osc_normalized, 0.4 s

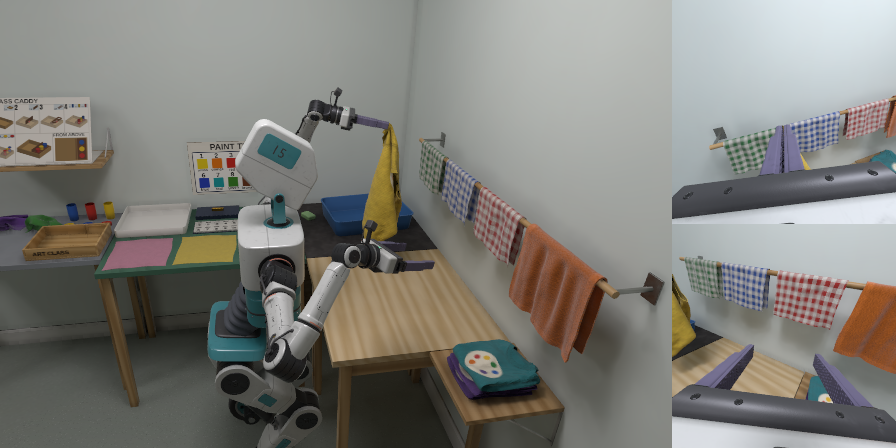R 447 -307 354, 89 37 -28, 38 -92 0, 110. L 485 210 610, 96 -22 -18, -23 -97 -1, 3. Base. Camera -12 -1416 1024, 17 88 -44, 98 -18 2

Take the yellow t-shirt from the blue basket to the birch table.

[0.004, -0.001, -0.001, 0.000, 0.000, 0.000, -0.72, 0.009, -0.280, -0.153, -0.007, 0.026, -0.136, 0.91, 0.000, 0.000, 0.000]
